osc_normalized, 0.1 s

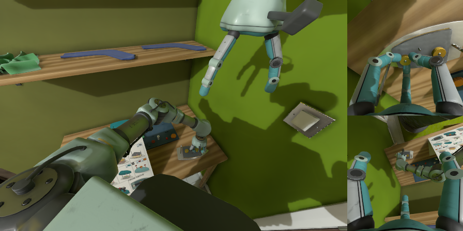R 382 24 619, 0 0 -100, 0 100 0, 142, tips 0 -82 147, 71 41 147, -71 41 147. L 525 60 36, 0 0 -100, -72 69 0, 18, tips 0 17 146, 13 -10 145, -18 -6 146. Base. Camera 99 35 746, 65 30 -70, 42 -91 0

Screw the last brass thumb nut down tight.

[0.000, 0.000, 0.000, 0.000, 0.000, 0.000, -1.00, 0.000, 0.000, 0.000, 0.000, 0.000, 0.000, 0.000, 0.000, 0.000, 0.000, 0.000, 0.000, 0.000, 0.000, -0.012, 0.95, 0.000, 0.000, 0.000, 0.000, 0.000, 0.000, 0.000, 0.000, 0.000, 0.000, 0.000, 0.000]
